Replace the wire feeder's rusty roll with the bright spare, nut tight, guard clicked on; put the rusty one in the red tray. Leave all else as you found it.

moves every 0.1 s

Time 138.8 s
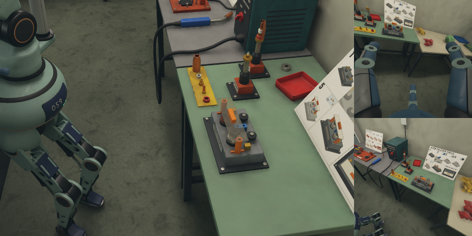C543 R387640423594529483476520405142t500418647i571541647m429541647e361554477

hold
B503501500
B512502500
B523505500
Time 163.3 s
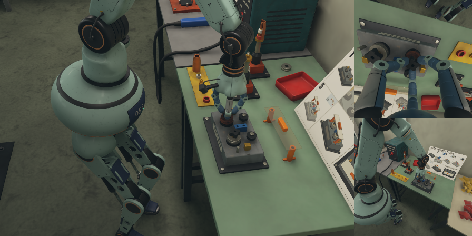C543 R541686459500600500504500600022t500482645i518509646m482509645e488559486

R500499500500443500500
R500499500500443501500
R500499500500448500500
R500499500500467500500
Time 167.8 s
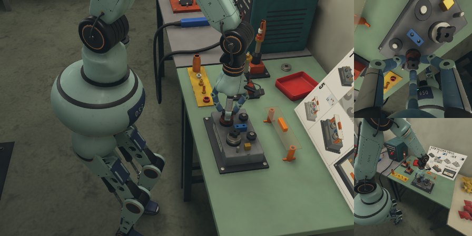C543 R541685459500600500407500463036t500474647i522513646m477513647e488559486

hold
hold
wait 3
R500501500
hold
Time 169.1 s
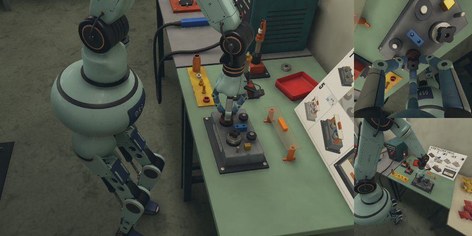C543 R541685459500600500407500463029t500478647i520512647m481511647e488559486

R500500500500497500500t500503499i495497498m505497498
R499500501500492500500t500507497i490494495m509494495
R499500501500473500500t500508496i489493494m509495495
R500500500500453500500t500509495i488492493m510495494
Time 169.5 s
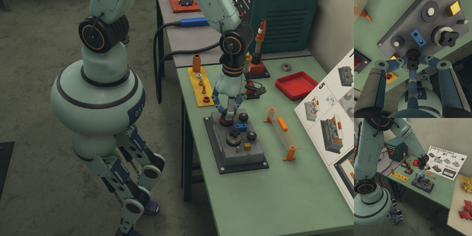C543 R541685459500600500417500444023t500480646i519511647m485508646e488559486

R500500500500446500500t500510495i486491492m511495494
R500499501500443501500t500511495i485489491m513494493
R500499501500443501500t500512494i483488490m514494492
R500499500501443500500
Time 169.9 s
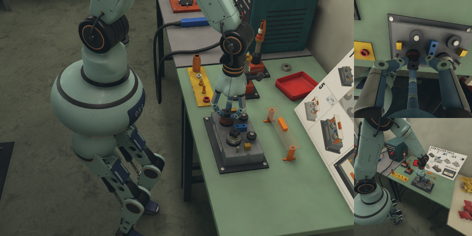C543 R541686459500600499475499403022t500481646i518511646m485508645e488559486

R500499500501442500500
R500499500500443500500t500512495m514494493
R500499501500444500500
R500499501500444501500i484487491
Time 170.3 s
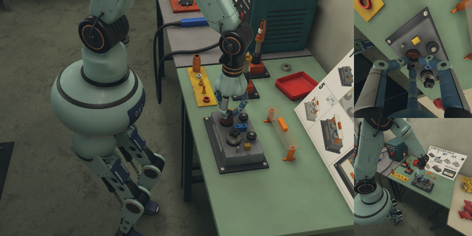C543 R541686459500600500566500425022t500481646i518512646m485508645e487559486

R500499501500443501500
R500499501500443500500
R500499501500443500500i485486490m515495492
R500499501500444501500
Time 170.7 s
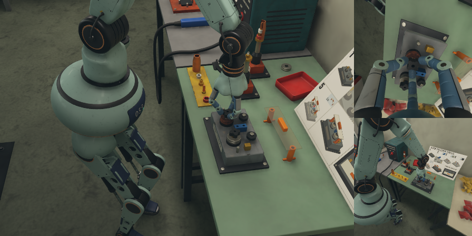C543 R541685459500600500600500502022t500481646i518511646m484508645e487559486

R500500501500443501500
R500500501500444500500m515496493
R500499501500443500500
R500499501500442501500
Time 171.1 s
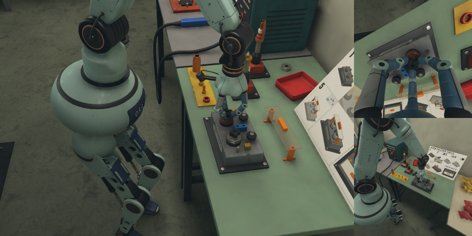C543 R541685459500600500563500578022t500480646i518510646m485507645e488559486

R500500501500444501500
R499500501500443500500
R499499501500443500500
R499500501500444501500t500513494m514497494
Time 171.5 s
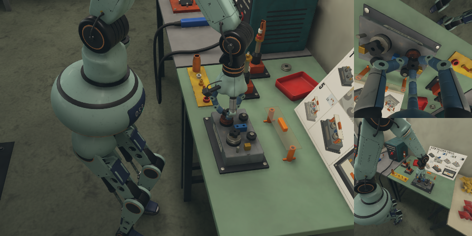C543 R541685459500600500481500598022t500480646i518510646m485507645e487559486

R499500501500444501500
R499500500500447500500
R499500500500467500500
hold
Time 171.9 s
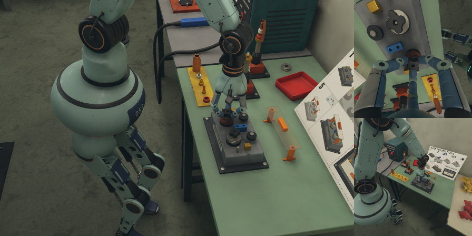C543 R541685459500600499422501563022t500480646i519510646m486508645e487559486

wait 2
Rt500507497i492493496m507498497
Rt500501500i499500500m501500500
R499500500500503500500t500498500i502501500m498501500
R499500500500509500500t500496500i503502500m496502500
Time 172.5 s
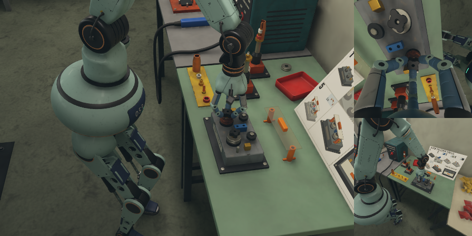C543 R541685459500600499422501563025t500479647i520511647m485508646e487559486

R500500500500528500500t500496500i504502500m496502500
R500500500500547500500i502501500m497502500
R500500500500555500500
R500500500500557500500m498502500
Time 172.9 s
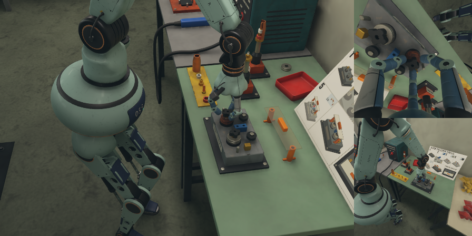C543 R541685459500600499462500592032t500475647i523512647m481511646e488559486

R500500500500557499500m498501500
R500500500500557499500
R500500500500556500500
R500500500500556500500t500499500m499500500
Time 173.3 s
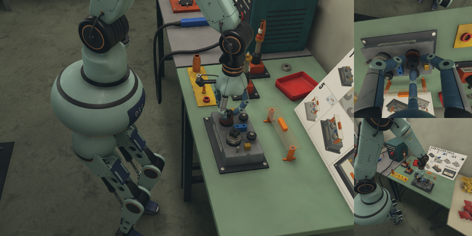C543 R541685459500600500546500589034t500475647i523512647m479512646e488559486

R500500500500556500500i500501500m499501501
R500500500500555499500m498501501
R500500500500555499500
R500500500500557500500
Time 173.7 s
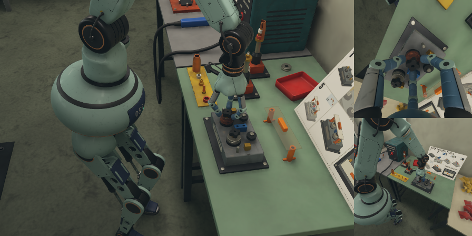C543 R541685460500600500599500512036t500474647i523513647m478513647e487559486

R500500500500556500500
R500500500500556499500
R500500500500557499500
R500500500500557500500
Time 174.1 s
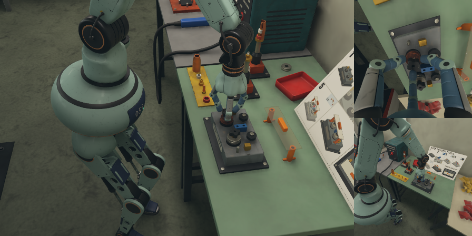C543 R541685460500600500581500442036t500474647i523513647m477513647e487559486

R500500500500557500500
R500500500500556499500
R500500500500557499500
R500500500500557500500
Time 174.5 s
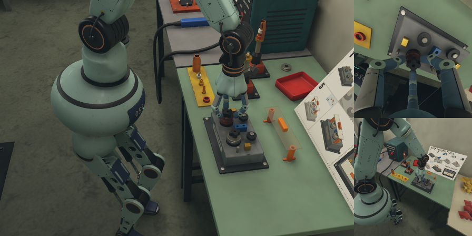C543 R541685460500600500496500400036t500474647i523513647m477513647e487559486

R500500500500556500500
R500500500500556500500
R500500500500556500500
R500500500499553500500
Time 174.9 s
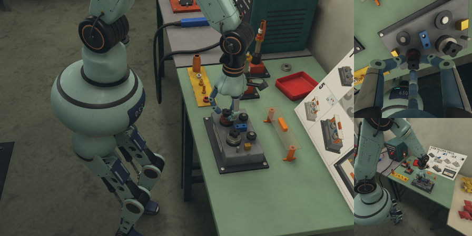C543 R541685460500600500430500429036t500474647i523513647m477513647e488559486

R500500500499533500500
R500500500500512499500
hold
R500500500500500500500
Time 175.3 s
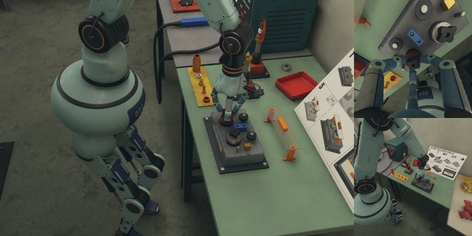C543 R541685459500600500407500463036t500474647i523513647m477513647e487559486

hold
hold
Rt500505500i496498500m504498500
R500500500500499500500
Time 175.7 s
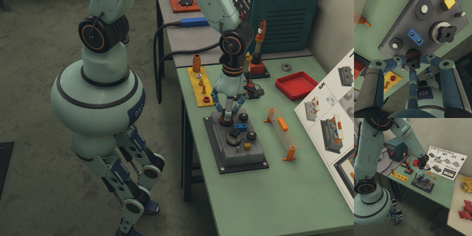C543 R541685460500600500407500463035t500475647i522513647m478513647e488559486

Rt500505500i496497500m505498500
R500500500500499500500t500501500i496497500m505497500
R500500500500497500500t500502499i498499499m502499499
R499500500500492500500t500507497i493496496m507496496
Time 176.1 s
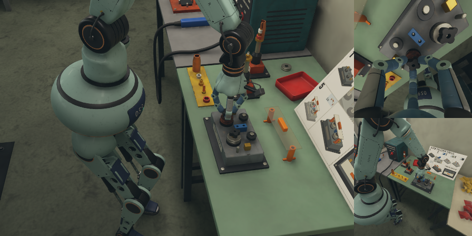C543 R541685460500600500409500459026t500478647i518510646m482510647e488559486

R500500500500473500500t500512495i488493493m512493493
R500500500500454501500t500514494i487492493m514492492
R500499500500446501500t500511495i490493495m511493494
R500499500500443500500t500512495i489491494m513492493
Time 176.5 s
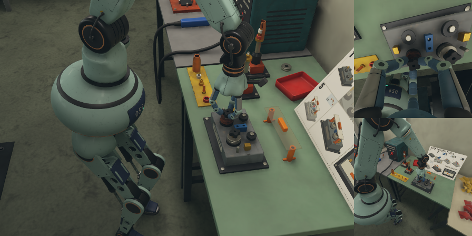C543 R541685460500600500455500410023t500480646i516511645m483510646e488559486

R500499499500443500500t500513494i487490493m515491492
R500499499500443500500i487489493
R501499500500444500500
R501499500500443500500i488489493
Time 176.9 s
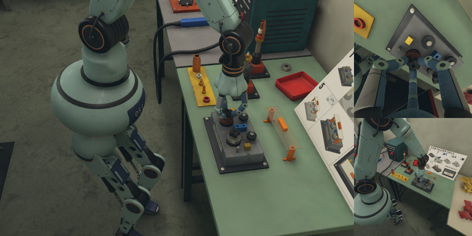C543 R541685459500600500539500408023t500480646i515510645m483510646e487559486

R501499500500442501500
R501499500500443501500
R501499501500444500500
R501499501500444500500
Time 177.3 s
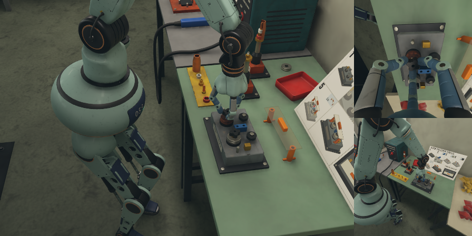C543 R541685459500600500596500470023t500480646i515510645m483509646e487559486

R501499501500443501500
R501499501500443501500t500514494i490489493
R500499501500444500500
R500499501500444500500
